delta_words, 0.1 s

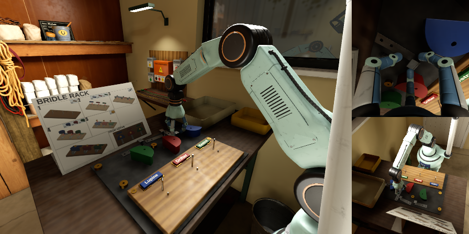R -1 401 717, 0 100 0, 72 0 -70, 40, tips 0 -28 146, 24 14 146, -24 13 146. Base. Camera 446, 0 41 91, 100 0 0

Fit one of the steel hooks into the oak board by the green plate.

R right 5 down 1 near 5 tipaway 0 open 2t500500500i500500500m498502500 B500500500
